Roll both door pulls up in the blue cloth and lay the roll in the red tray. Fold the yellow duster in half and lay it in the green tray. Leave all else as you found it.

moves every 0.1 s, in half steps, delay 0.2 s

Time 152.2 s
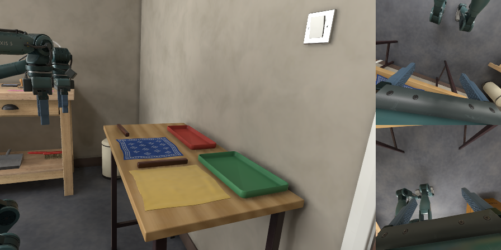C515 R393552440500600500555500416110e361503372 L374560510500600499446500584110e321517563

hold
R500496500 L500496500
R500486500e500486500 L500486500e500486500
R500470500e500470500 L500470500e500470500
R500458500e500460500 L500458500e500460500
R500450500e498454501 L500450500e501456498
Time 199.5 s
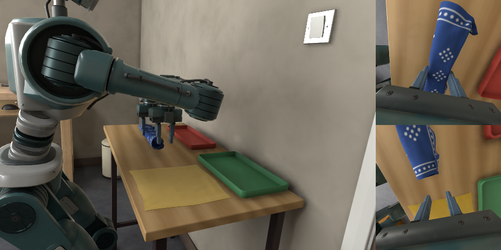C515 R484576476500600500593500536036e512525406 L465582515500600501593500536045e410518566

R511500470 L525494522498498499500
R518500447 L541492538500496500500
R522500427e515492425 L553492554500496500500e512488495
R526500414 L560494558e518486497
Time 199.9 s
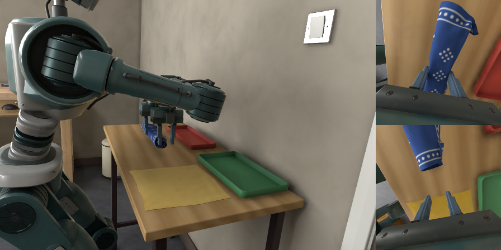C515 R486576469500600500593500536036e514525399 L470581520500600500593500538045e411517566

R528500408 L559496560500498500500
R529502406 L558500557
R531504407 L556500555
R531504407 L555502554
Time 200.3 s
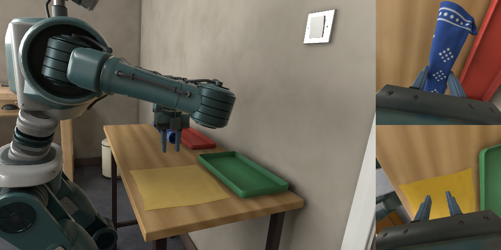C515 R492576449501600500593499536036e515523378 L483581533499600500592501539045e416515565

R529502406 L554502556
R529502406 L555502554
R531504407498500501500 L555502554
R530504409 L553502552
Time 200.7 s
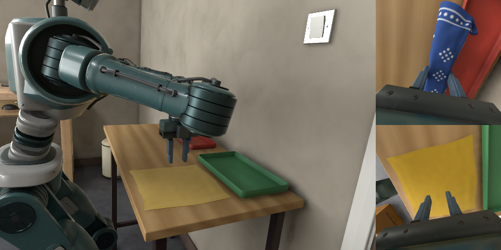C515 R499577429501600500593499536036e509521354 L495581545499600500592501539045e423516562

R526502416 L548502548
R519500437 L537502536
R512500460 L524500524
R506502481 L511500512
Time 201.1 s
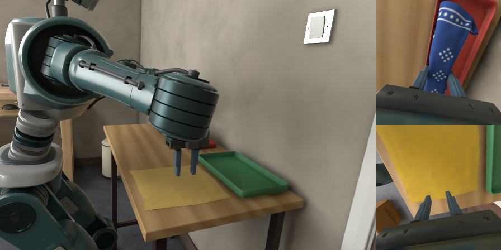C515 R505578411500600500593500536036e498517337 L506582555499600500592501539045e431517558

hold
R500500500
hold
L500500500
L500510500
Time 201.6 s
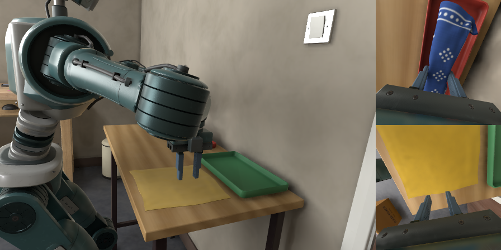C515 R506578409500600499593500536036e497516335 L507582557499600500592501539045e432517557

L500520500e501504498
L500532500500502500500e503506497
L502538501
L504538501
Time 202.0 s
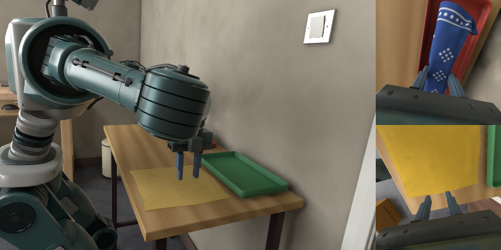C515 R506578409500600499593500536036e497516335 L507586557500600500592500539045e433518557

L506530502
L506520502
L503514503500500500519
hold
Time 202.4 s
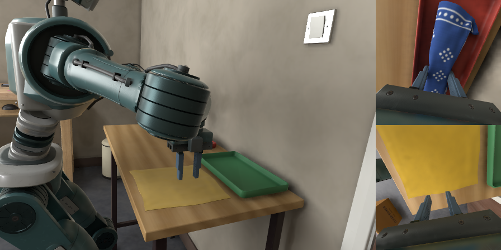C515 R506578409500600499593500536036e497516335 L508593557499600500592501538045e435522555

L500502500
hold
hold
hold
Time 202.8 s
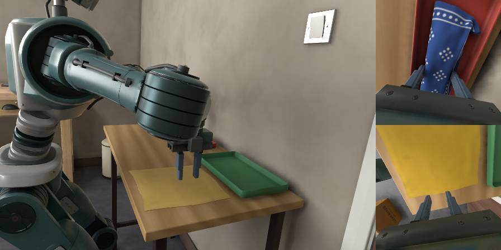C515 R506578409500600499593500536036e497516335 L508594557499600500592501538064e435522555

L500488500
L501472498500500500496
L499458489
L495452475500500500492
R502502501 L490460451500502500500
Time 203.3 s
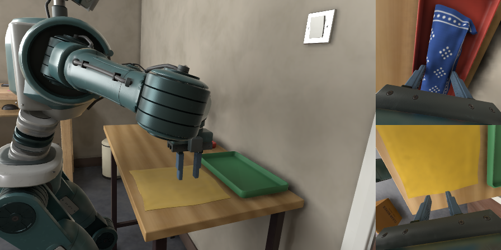C515 R506578409500600499593500536036e497516335 L508589556500600500592500538060e434520556

R502504499 L489472428500502500495
R502506499 L485484412500502500500e497490503
L483490405500502500500e504490499
R502504501 L482494402
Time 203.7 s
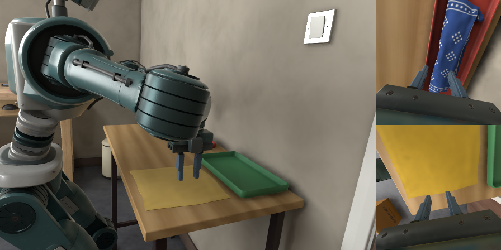C515 R506579409500600499593500536036e497517335 L506582542500600500593500537050e432517557

R504506501 L482498402499502502496
R504508501 L482504402
R502510501 L482508402500500500497
R502510501 L482510402
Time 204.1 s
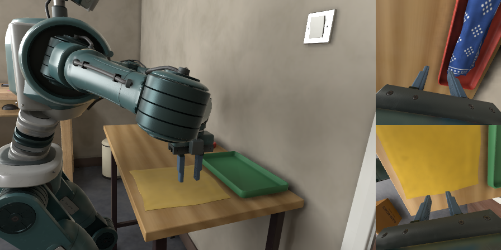C515 R507580409500600499593500536036e497517335 L501581520499600501593500536046e436517555

R502508499 L482510402
R502508499e500494500 L482510402e537508469
R502510499 L482510402498500501496e541508462
R502510501 L484510403e539512460
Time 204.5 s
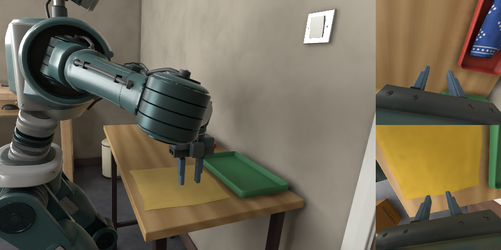C515 R507582409500600499593500536036e497517335 L497583499500600501593500536043e443520550

R502510501 L484512403500500500497e541514454
R502510501 L483510405
R502512499 L481510404
R502514499 L483516413
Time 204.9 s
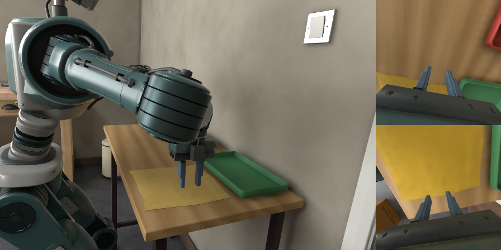C515 R508584409500600499593500536036e497518336 L493586477500600501593500536036e452523539

R502520501 L485522426
R500528500 L490528445
R500532500 L495534463
R502528499 L496528478
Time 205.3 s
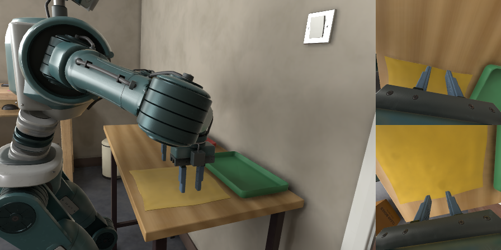C515 R508589409500600499593500536036e497519336 L490590461499600501593500536036e458527528

R500520500 L498518487
L498508493
R500502500
L500500500
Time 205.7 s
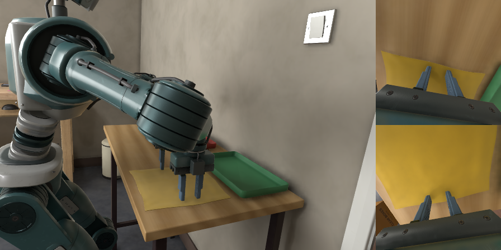C515 R508593409500600499593500536036e497521337 L489595457499600501593500536036e459530525

hold
L500500500
R500502500 L495502496
R499506498 L492506493
R499510498 L495510496
R500512500 L498514499
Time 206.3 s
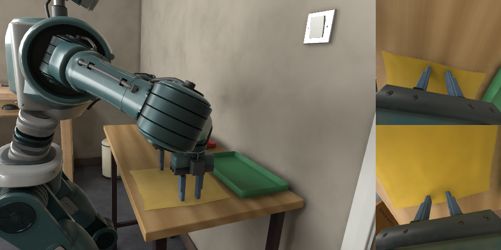C515 R508593409500600499593500535036e497521337 L489595456499600500593500536036e459531525

R499510502 L500514500
R500508500500500500496 L500512500500500500496
R502508501 L500510500
R504508501500500500496 L501508502500500500496
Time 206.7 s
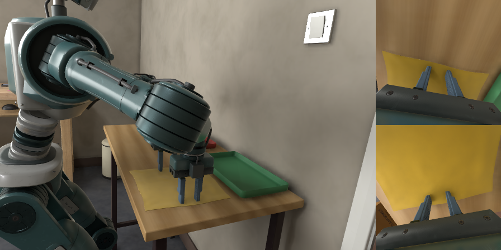C515 R508595409500600499594500535036e497522337 L488595456500600500593500536036e459531525

R506506502 L503508503
R506506502500500500496 L505506504500500500496
hold
R504504499500500500496 L505506504500500500496
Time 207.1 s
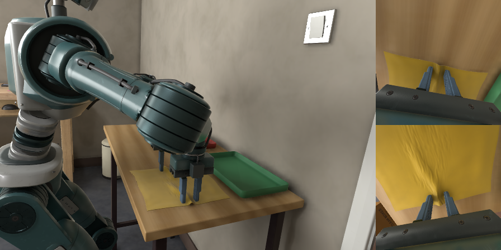C515 R508595409500600499594500535025e498522337 L488595456500600500593500536025e459531525

R506504502 L505508504
R506506502500500500496 L505506504500500500496
L505506504
R504506499500500500496 L505506504502500501496
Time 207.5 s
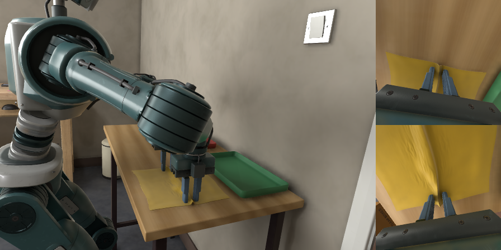C515 R509595409500600499593500535017e498522338 L489595456500600500593500536017e459531525

hold
R502506501500500500497 L501506502500500500497
hold
R500506500500500500497 L501506502500500500497
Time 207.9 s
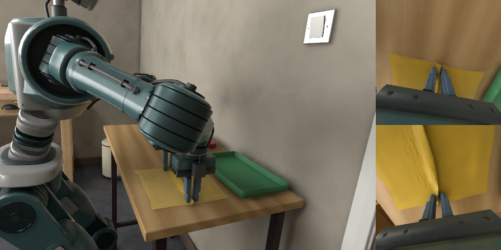C515 R509595409500600499593500535010e498522338 L490595456500600500593500536010e459531525

hold
R501506498500500500497 L501506502500500500497
hold
hold
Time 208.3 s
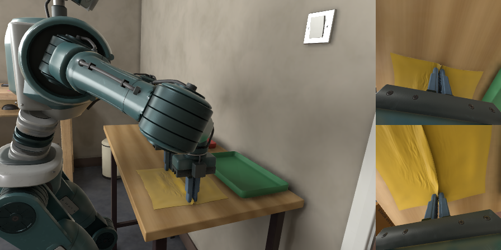C515 R509595409500600499594500535003e498522338 L490595457500600500594500535003e459531525

hold
R501490498500498500500 L499492502502498501500
R501472498500498500506 L499474502502498501506
R502446501502498501500 L502446501500498500500
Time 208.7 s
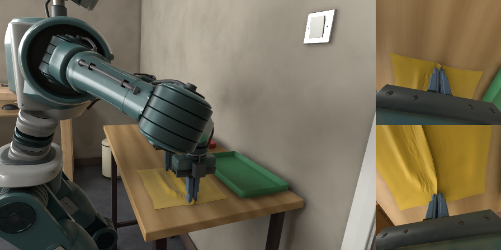C515 R509594409500600499593500536002e498522338 L490595457500600500593500536002e459530525

R500424500 L502422501
R503410503500498500500 L504412501500498500500
R509408505501498498500 L509408505501496498500
R522408511503498497500 L522408511501498496500
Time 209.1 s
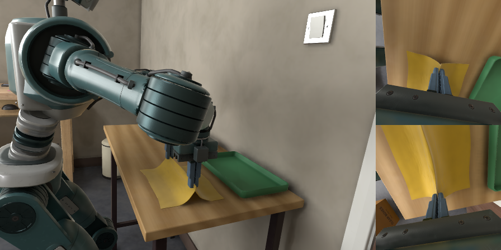C515 R510579409501600500593499537002e497517336 L490580457500600500593500537003e460523526

R535414517504498495500 L535412517502500494500
R553428526503500490500 L553428525505500491500e506450500
R569444534504500489500 L567444533505498489500e504454499
R582462540504498487500e530484538 L580462541506498487500
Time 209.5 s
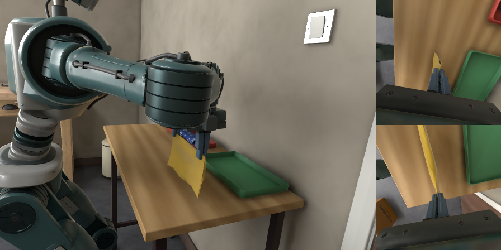C515 R517560413505600503592494538002e500512338 L498561461505600502592495538003e462513527

R591476544507498485500 L588474546507500485500
R594484548506500487500 L592482547506500487500
R594490548504500489500 L594488548504498487500
R596494548504500489500 L594494548504498489500
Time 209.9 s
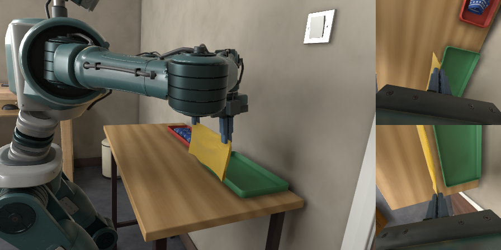C515 R536553423514599507591485539002e507510348 L516554470513599506591485538003e463507526

R597498546504500489500 L594498548503500490500
R592500543503498490500 L590500546505500491500e514492467
R584502540503498490500 L581502542505500491500e515490463
R562502529502500492500 L560502531502500492500
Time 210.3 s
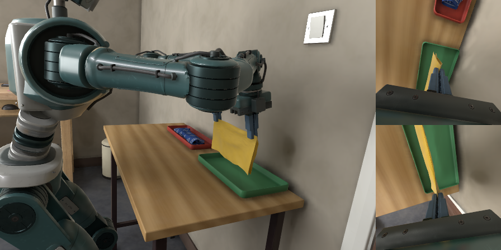C515 R557552433520598509589478539002e513510361 L537553480520598509590478539003e465506520

R538502518 L536502519502500494500
R520500508501500496500 L520498510
R510500503 L509500505
hold
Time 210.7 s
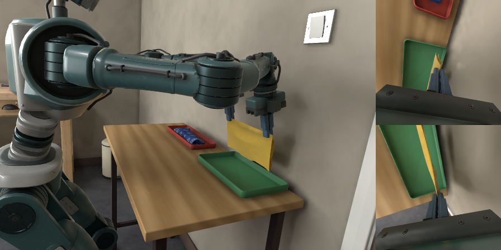C515 R566552438523597510589474539002e515510369 L546553485523597510589475538003e467505515

R500502500
hold
L500500500
hold
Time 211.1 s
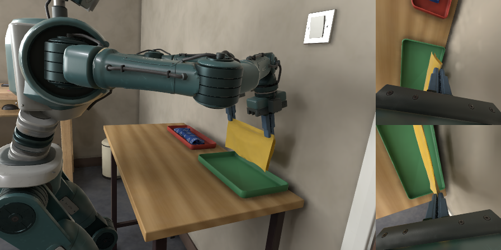C515 R567553438524597511588474539002e515510369 L547553485524597510589474538003e467505515

hold
hold
hold
hold
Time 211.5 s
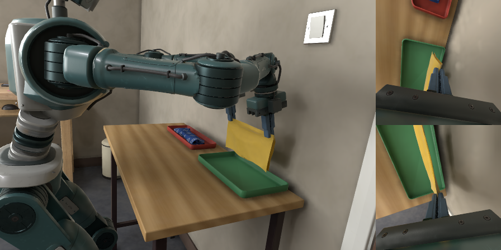C515 R567553438524597511588474539002e515510369 L547553485524597510589474538003e467505515

hold
hold
hold
hold
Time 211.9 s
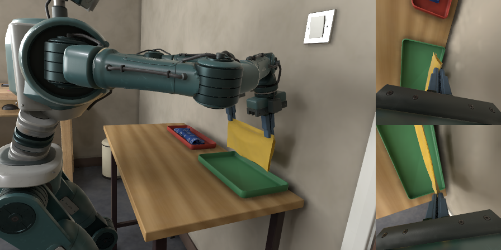C515 R567553438524597511588474539002e515510369 L547553485524597510589474538003e467505515

hold
hold
hold
hold
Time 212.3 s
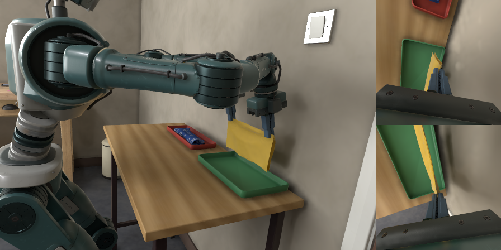C515 R567553438524597511588474539002e515510369 L547553485524597510589474538003e467505515

hold
hold
hold
hold
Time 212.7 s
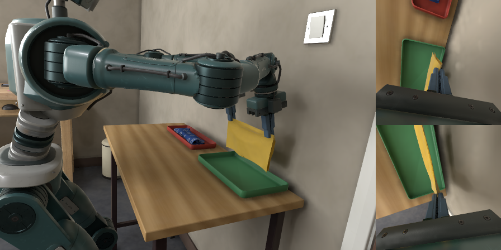C515 R567553438524597511588474539002e515510369 L547553485524597510589474538003e467505515

hold
hold
R510508503502500494500 L509508505504500495500
R520516508505500489500 L520518508505500489500
R534530512507500485500 L533532514507500483500
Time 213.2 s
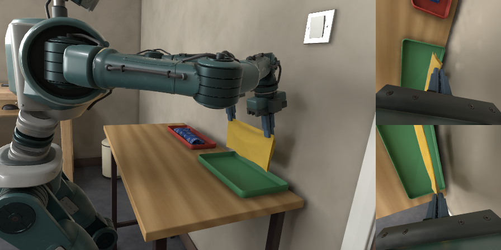C515 R567553438524596511588473539002e515511369 L547554485524596511589474538003e467506515

R540542514508500481500e498516499 L539542516508500481500
R526550510507500483500 L528548513507500483500
R510550503506500487500 L509550505505500489500
R491550495 L490550497
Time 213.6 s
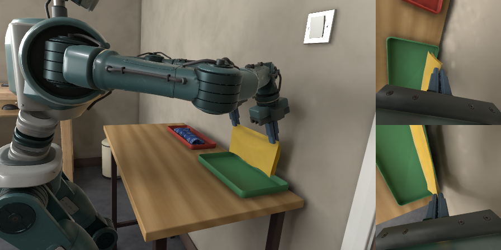C515 R574560441535592516585462537002e515514369 L554561488535592515585462537003e467510514

R476548491 L476548491501500498500
R467544486 L467546486
R462542482 L461544484
R459542483 L461544484e490512520
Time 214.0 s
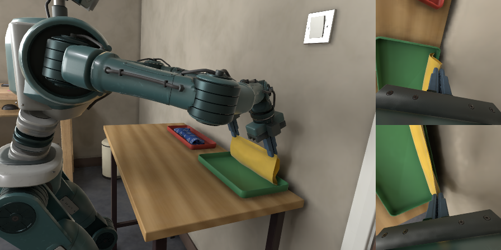C515 R571571440539590517583457536002e513519364 L551572487539591517583458536003e465516518

R461542484 L461542484e491514516
R462542482 L461540484e492516514
R461538484 L461538484e492518512
R465532485 L465534485
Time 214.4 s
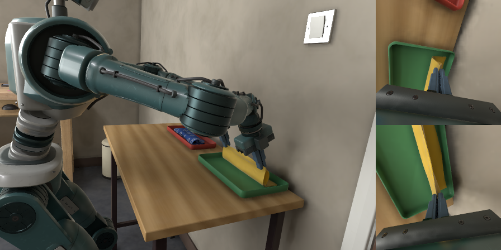C515 R563580436539590517583457536002e510523358 L542581483539591517583458536003e463520522

R465530485 L467530486
R467526486 L467526486
R471524487 L470522489
R480516492 L480516492
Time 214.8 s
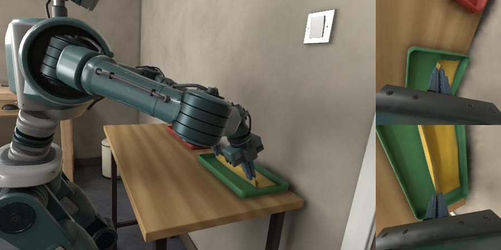C515 R554588433539591517583457536002e507525353 L534589480539591517583458536003e462523524

R487512494500498500520 L485512493500500500520
R493506496
R496502499500500500500 L498502499
hold
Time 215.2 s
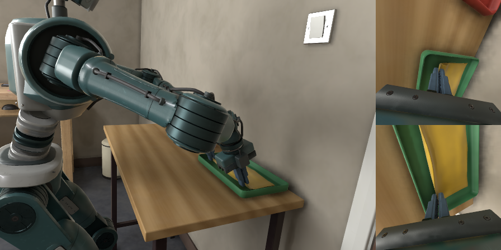C515 R551591431539590517583457536013e506526351 L530592478539591517583458536008e461525525

hold
hold
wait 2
R500492500 L498492499
R498482499500500500505 L496482499500500500505
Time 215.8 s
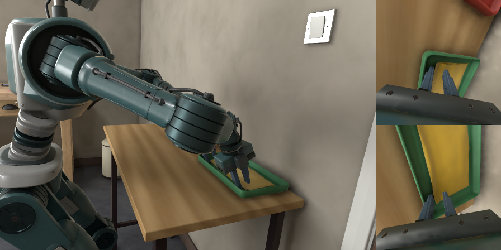C515 R550591431539590517583457536022e506526351 L530592478539591517583458536023e461525525

R495468496 L495468496
R489456495499500502513e501474490 L489458495499500504514
R481446492498500508500 L481446492498500508500
R474438490494500513517 L474436488496500511517
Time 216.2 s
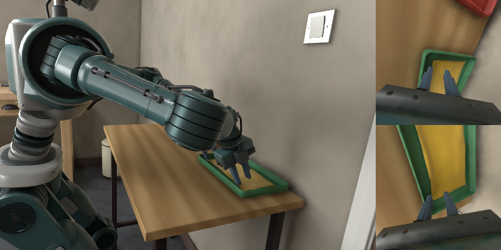C515 R549584430538591517583458536036e506523350 L529585477538591516584459536036e461522526

R467430486493500517500 L467430484493498517500
R463426483492502520511 L462428482492498520511e503458505
R462428482492500520500 L462428482492500520500
R465434485492500519500 L465432485492500519500
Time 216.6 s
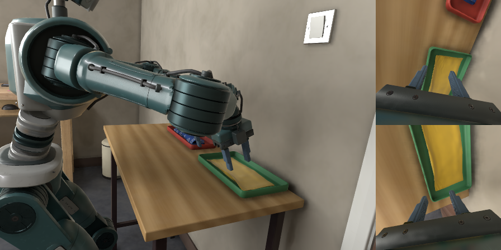C515 R542569427527595512587470538060e506516348 L522570474527595512587470538061e461514528

R474448490493500515500 L472450487493500515500
R483466495495500511500 L483468493495500511500
R492486498 L493484496
hold
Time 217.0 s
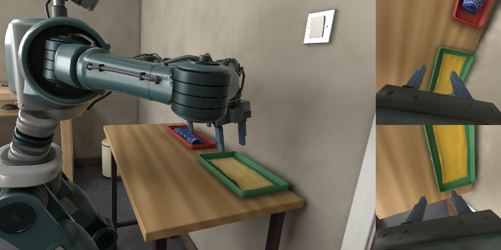C515 R536558424517598508590482540060e507512348 L515559472516598507590482539061e461509528

R500500500
hold
hold
hold
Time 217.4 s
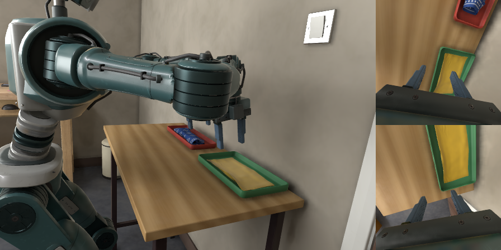C515 R535557424516598507590482539060e507512348 L515558471516599507590483539061e461509528

hold
hold
hold
hold
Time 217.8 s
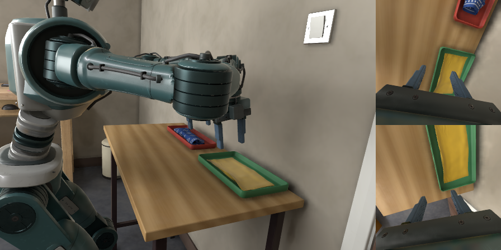C515 R535557424516598507590482539060e507512348 L515558471516598507590483539061e461509528

done
